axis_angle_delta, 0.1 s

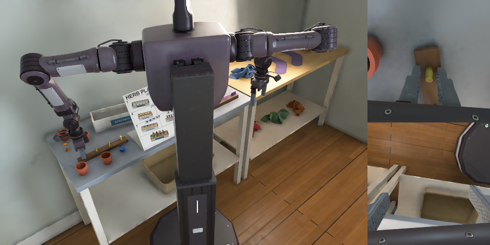R 277 -400 198, 0 0 -100, -70 72 0, 110. L 188 513 36, 0 0 -100, 96 27 0, 22. Base. Camera -922 118 985, 80 -8 -59, -13 -99 -4

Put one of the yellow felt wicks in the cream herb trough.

right position: 0.0 0.0 0.0; rotation: 0.99 -0.15 0.02 0.1
left position: 0.0 0.0 -0.1; rotation: 0.36 -0.93 0.00 0.1; gripper: 0.7
base: 0.0 0.0 0.0
